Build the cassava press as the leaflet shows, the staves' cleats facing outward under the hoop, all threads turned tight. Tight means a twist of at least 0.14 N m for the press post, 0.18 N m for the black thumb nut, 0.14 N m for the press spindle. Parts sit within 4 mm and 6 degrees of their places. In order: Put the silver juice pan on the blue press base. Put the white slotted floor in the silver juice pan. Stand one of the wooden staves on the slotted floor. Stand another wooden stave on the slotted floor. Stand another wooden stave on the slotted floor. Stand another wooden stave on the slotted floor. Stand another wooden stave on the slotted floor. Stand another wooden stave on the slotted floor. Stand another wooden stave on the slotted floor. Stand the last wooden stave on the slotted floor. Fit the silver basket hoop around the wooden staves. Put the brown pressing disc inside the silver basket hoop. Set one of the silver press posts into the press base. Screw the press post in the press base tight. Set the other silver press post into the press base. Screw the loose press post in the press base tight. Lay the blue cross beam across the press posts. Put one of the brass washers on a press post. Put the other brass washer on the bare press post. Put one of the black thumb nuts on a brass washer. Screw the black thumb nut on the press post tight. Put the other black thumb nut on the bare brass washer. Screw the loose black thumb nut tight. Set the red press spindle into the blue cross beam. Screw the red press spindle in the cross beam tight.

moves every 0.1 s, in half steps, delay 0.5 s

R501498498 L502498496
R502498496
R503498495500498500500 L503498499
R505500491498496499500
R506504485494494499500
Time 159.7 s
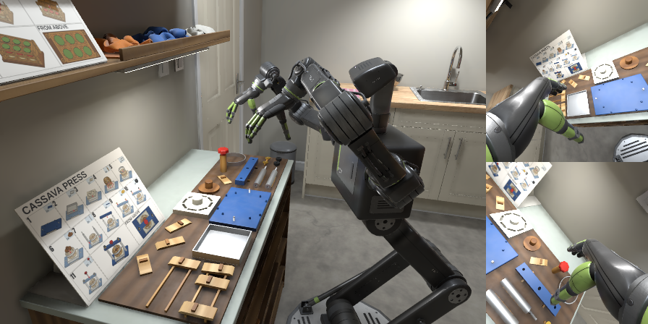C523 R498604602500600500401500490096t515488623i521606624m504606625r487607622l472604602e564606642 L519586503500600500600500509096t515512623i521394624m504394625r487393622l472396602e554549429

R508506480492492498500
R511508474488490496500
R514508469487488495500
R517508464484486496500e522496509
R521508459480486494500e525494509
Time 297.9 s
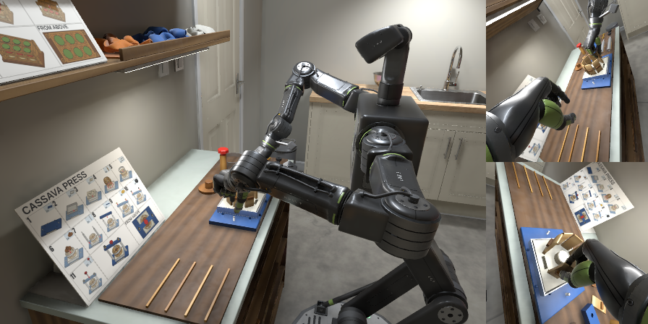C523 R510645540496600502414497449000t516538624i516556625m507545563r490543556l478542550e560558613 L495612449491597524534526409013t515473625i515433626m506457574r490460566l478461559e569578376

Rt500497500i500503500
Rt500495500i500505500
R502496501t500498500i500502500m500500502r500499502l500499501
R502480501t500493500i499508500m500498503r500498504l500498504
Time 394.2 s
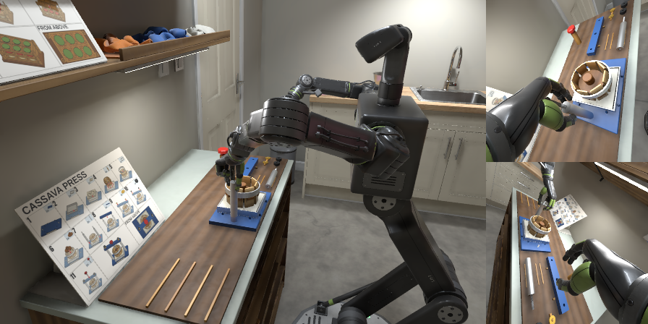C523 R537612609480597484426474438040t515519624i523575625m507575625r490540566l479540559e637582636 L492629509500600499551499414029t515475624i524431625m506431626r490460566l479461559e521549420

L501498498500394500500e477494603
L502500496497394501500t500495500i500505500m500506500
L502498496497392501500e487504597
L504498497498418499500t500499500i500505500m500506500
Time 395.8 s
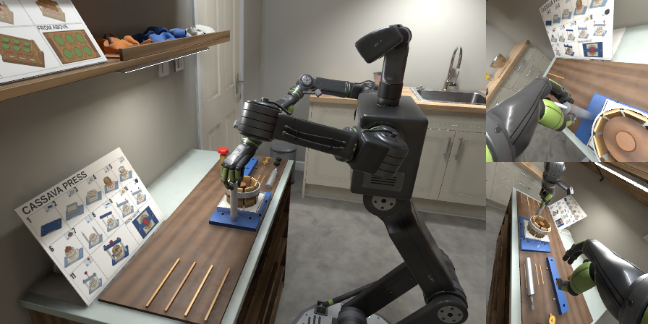C523 R537612609480597484426474438040t515519624i523575625m507575625r490540566l479540559e637582636 L492630508500600499576501564018t515473624i524440626m506440626r490460565l478461559e510558452

L503498499501606498500t501471489i497514495m499515493l500500498
L503498499502598501500t501470488i498515494m499516492r500499497l500499498e528506422
L502498496502590501500t500470488i498515494m500516492l500499498e525496443
L502498496501578498500
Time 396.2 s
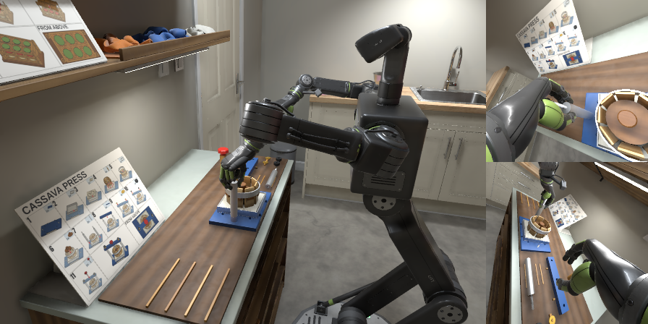C523 R537612609480597484426474438040t515519624i523575625m507575625r490540566l479540559e637582636 L492630509500600499599500513016t516472624i524441625m506441625r490460561l479460555e513557436

L502498496501568498500r499499499l500499499
L502498496501564498500
L502498496503560499500
L502496496503556499500r500499499
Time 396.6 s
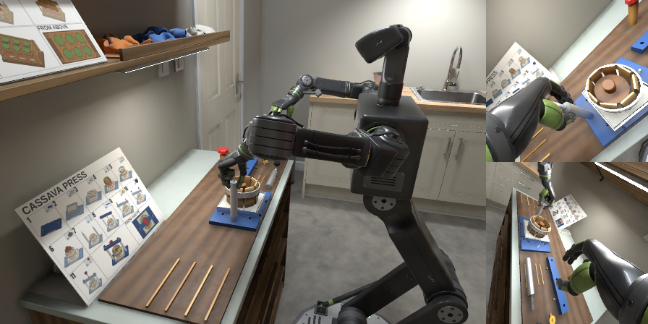C523 R537612608480597484426474438040t515519624i523575625m507575625r490540566l479540559e637582636 L492630509501600499585499448016t516472624i524441625m505441625r491460558l479460553e517558422

L502496496500554500500t499474491i497512496m498515493
L502496496500554500500t499478492i497510496m499514493r500499499
L502496496500554500500t499475491i497512496m499515493r500499499e488534510
L500496496500556500500t499472490i497514495m500516492
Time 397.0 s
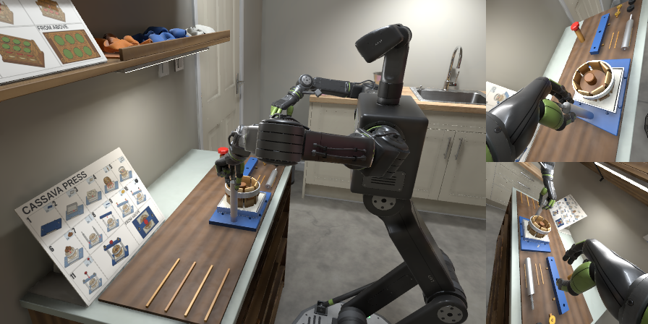C523 R537612609480597484426474438040t515519624i523575625m507575625r490540566l479540559e637582636 L492629509500600499547499412016t516472624i525441625m507440626r490459557l478458551e520558417

L502496496500556500500t499470488i497515494m499517491
L502496496500554500500t497471488e483516532
L502496496500554500500
L503496495500554500500
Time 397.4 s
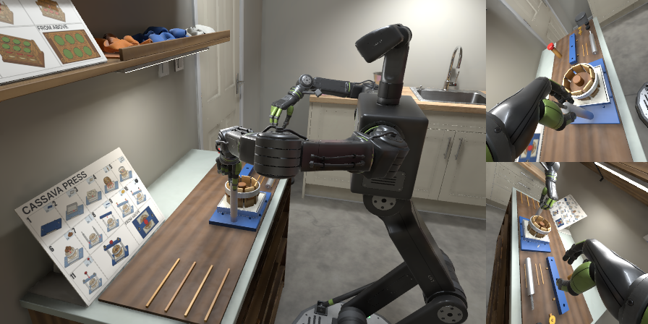C523 R537612609480597484426474438040t515519624i523575625m507575625r490540566l479540559e637582636 L492629509500600500508500400016t516472624i524441625m506440626r490458556l478458551e518565416

L505496496500546500500t494471488
L503496495498532499500t492472489
L503496495498522499500
L504498497500498500500t489472489
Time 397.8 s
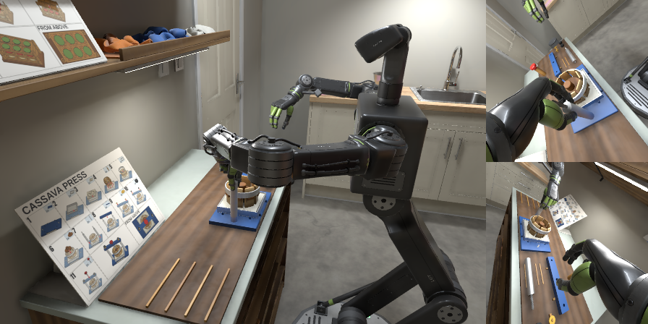C523 R537612609480597484426474438040t515519624i523575625m507575625r490540566l479540559e637582636 L492629509500600500469500405015t519471624i525440626m507441626r490457556l478458551e515571420

hold
Lt487471488m499514492
hold
L502498496
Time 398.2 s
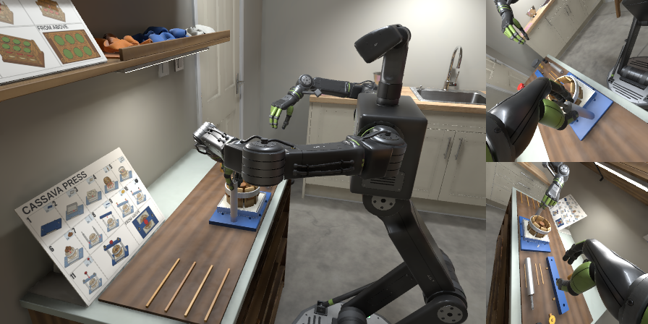C523 R537612609480597484426474438040t515519624i523575625m507575625r490540566l479540559e637582636 L492630509500600501441501419015t522471624i525439626m506442625r490457556l478458551e512574427

Lt489475490i497513495m500513493
Lt495490497i499506498m500506497
Lt500501500i500499500m500499500
L502498496500500500500t500503500i500497500m500497500
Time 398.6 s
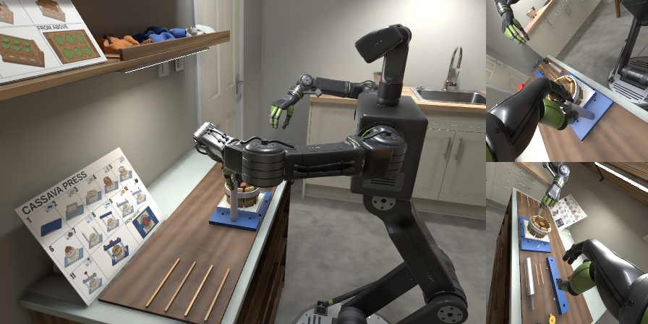C523 R537612608480597484426474438040t515519624i523575625m507575625r490540566l479540559e637582635 L492630509500600501443501418015t521471624i525440626m506442625r490457556l478458551e512574426

Lt500505500i500496500m500495500
Lt497507500i500491500m501488500r500501504l500502502
Lt495505500m501488499r500501503l501503503
Lt495501500i499496500m501493500r500502507l501502506
Lt496498500m500499500r500501504l500501504
Rt500501500i501499500m500499500 L501496498t498500500i499499499m500500501l500500503
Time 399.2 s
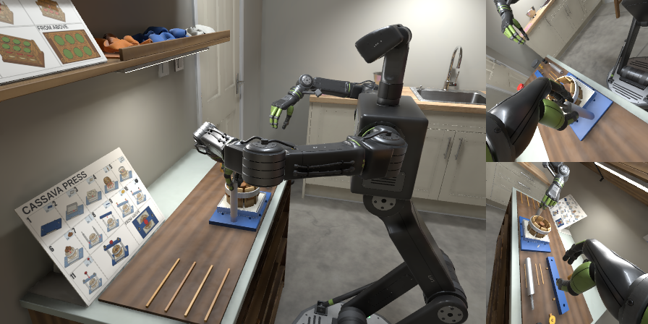C523 R537612609480597484426474438040t515519624i523575625m507575625r490540566l479540559e637582636 L492630509500600501443501418019t522473624i524438626m505440625r490457556l478458551e512574426

R499506493502488501500t500504500i500498500m500498500 L501484498m500499500r500500502l500500502
R498516490504470500500t500501500i500499500m500499500 L501468498
R496528486508454502500 L501450498r500500502l501500502
R492534485510444503500 L502438496r500500502e504466500
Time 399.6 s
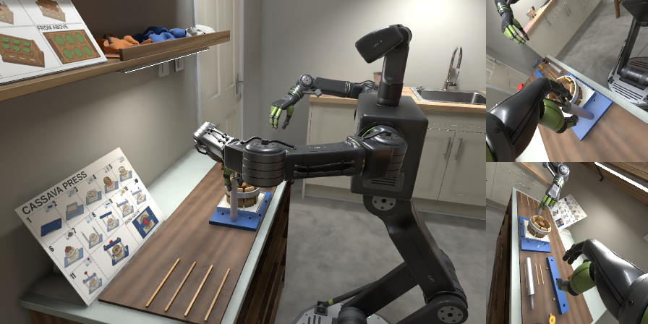C523 R537612608480597484426474438040t515519624i523575625m507575625r490540566l479540559e637582636 L492630509500600501443501418034t517479624i524429626m506428625r490459560l479461554e512574426

R491538482511438501500 L501434494500498500500
R492538480511436501500 L503432490502496501500l500500501
R493536478510436503500e415472503 L504444462504484500500r500501501
R493538478510436503500 L507460427508470497500
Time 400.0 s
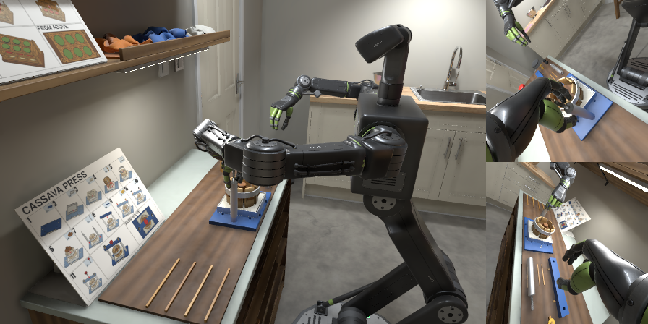C523 R537614608481597483433475430037t515522624i523573625m507573625r490540566l479540559e634581636 L492626509500600501442501418035t516478624i523429625m506428625r490459563l478461558e512573427

R493536478511436501500 L506474403513460498500
R493538478511438501500 L508486395513456498500
R492538480510436503500 L507492393513452498500e583518394
R494538481510436503500 L508496394513452498500e595518401
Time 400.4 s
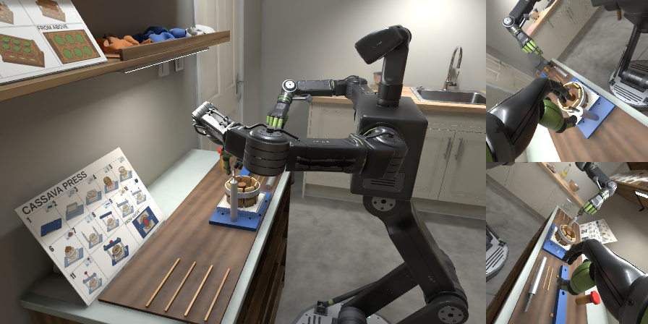C523 R535622605488598482471479407038t515521624i523573625m507573625r490540566l479540559e620576639 L492613509500600501444501417035t516478624i523428625m506428625r490459565l479461559e514567425

R494538481511436501500 L509500396513454498500
R493540483511438501500e418500471 L509502396513454498500
R493538483511436501500 L508506395513454498500
R494538481510436503500 L508514398512456499500
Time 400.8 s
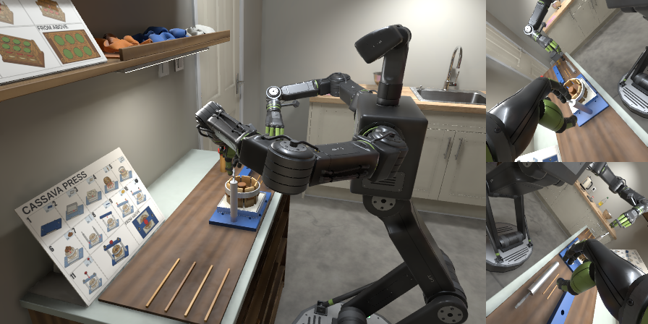C523 R534632600495599484523486404038t515521624i523573625m507573625r490540566l479540559e597572636 L493607488499600510472509404035t516478624i523428625m506428625r490460566l479461560e531569398

R495540479510436503500 L507520413510462498500
R496538482510438503500e440502464 L507522436507470499500
R496530486508450502500e453498469 L505514464503482499500
R497520492506464501500e468504479 L502506488
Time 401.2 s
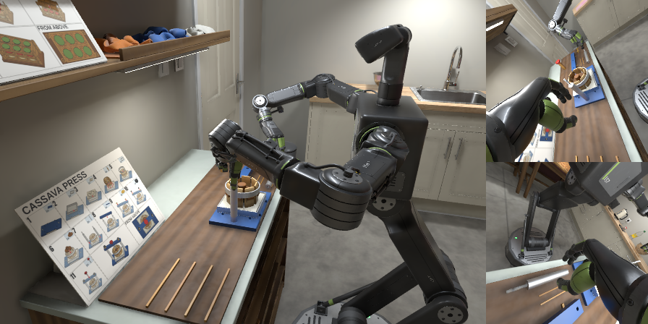C523 R533640597500599489561491421038t515521624i523573625m507573625r490540566l479540559e584573632 L494607469496598518503518402035t515478624i523428625m506428625r490460566l479461560e547573385

R499512497504480500500e483506489 Le500500500
R500506500502490501500e490500493
L504498502
R503496499500498500500
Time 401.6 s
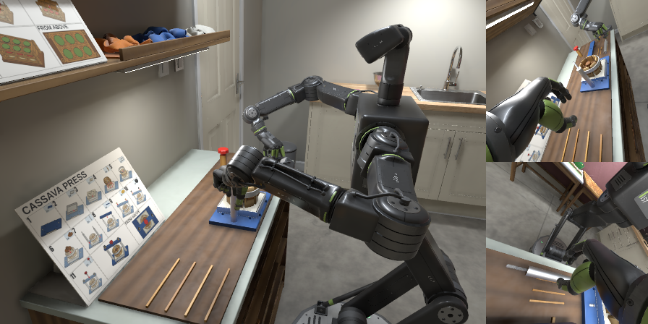C523 R531648593502600496590497457038t515521624i523573625m507573625r490540566l479540559e571574625 L495611450491597524531526408035t515478624i523428625m506428625r490460566l479461560e567580376

R502498501500498500500
R502500501
hold
hold
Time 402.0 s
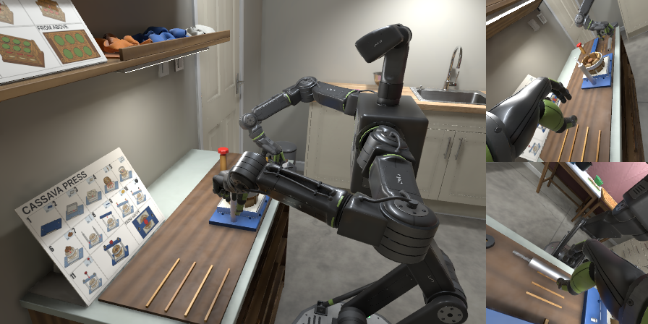C523 R530652592502600499597498475038t515521624i523573625m507573625r490540566l479540559e566575622 L495612448491597524534525409035t515478624i523428625m506428625r490460566l479461560e569580376

hold
hold
hold
R503498504 L503496504
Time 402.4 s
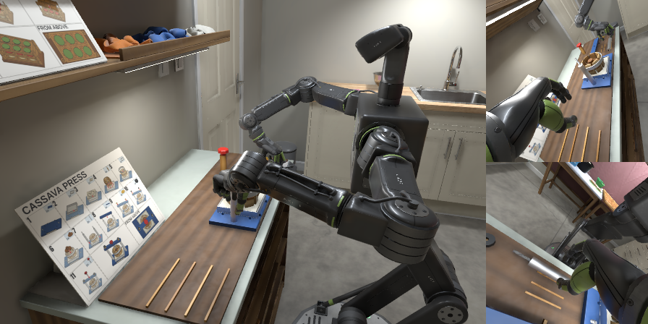C523 R530652591502600499597498476038t515521624i523573625m507573625r490540566l479540559e566574622 L495612448491597524533526409035t515478624i523428625m506428625r490460566l479461560e569580376

hold
L503498504
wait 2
R501520503
R501540503
R501548503
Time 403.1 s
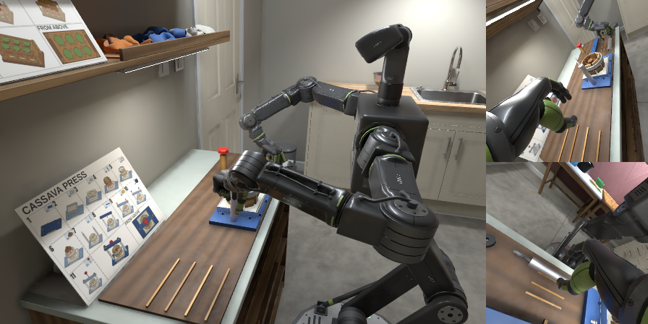C523 R531652592502600499597498476038t515521624i523573625m507573625r490540566l479540559e566574622 L495612449491597524533525409035t515478624i523428625m506428625r490460566l479461560e568580376

R501542503
R502534501
R502526501t500504500i500495500m500495500
R502516501
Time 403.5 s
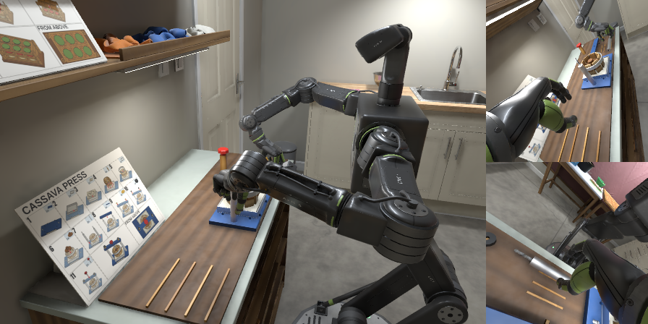C523 R530655592502600499597498476038t515521624i523573625m507573625r490540566l479540559e566575622 L495612449491597524533525409035t515478624i523428625m506428625r490460566l479461560e568580376

R502508501t500504500i500495500m500495500
Rt500504500i500495500m500495500
Rt500504500i500495500m500495500
Rt500504500i500495500m500495500
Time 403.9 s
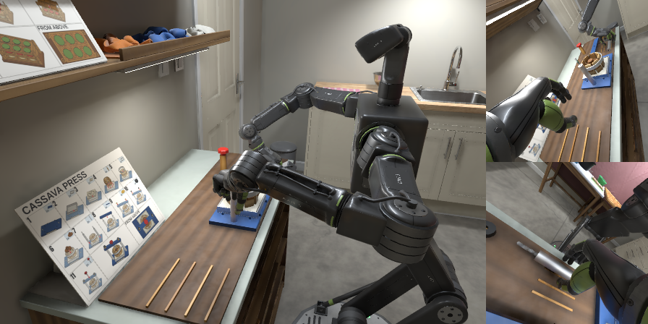C523 R530664592502600499597498476038t515521624i523573625m507573625r490540566l479540559e564581621 L495612449491597524533525409035t515478624i523428625m506428625r490460566l479461560e568580376

Rt500504500i501500500m500500499
Rt500504500i500501500
Rt501511497i499493498m499493497r500500499l500500499
Rt502523492i498485496m499485495r500500497l500500497
